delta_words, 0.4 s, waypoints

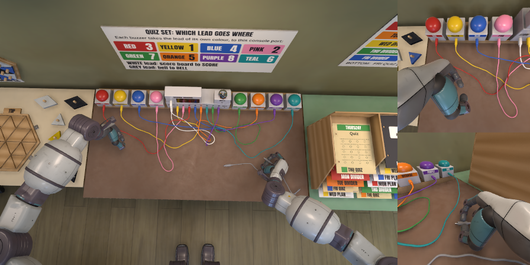R 363 1238 121, -21 91 37, 86 0 50, 0, tips 24 43 132, 36 68 135, 9 55 79. L -346 1117 192, 44 75 -50, 35 -65 -67, 10, tips 24 -36 133, 26 -80 135, 9 -55 93. Base. Camera 1236, 1 98 22, 100 -1 0

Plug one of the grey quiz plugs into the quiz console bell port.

R right 1 up 6 ccw 1 open 1t503512495i494490494m500500500 L right 1 away 1 tipaway 0 open 1t500501500i500500501m500500500 B500500500
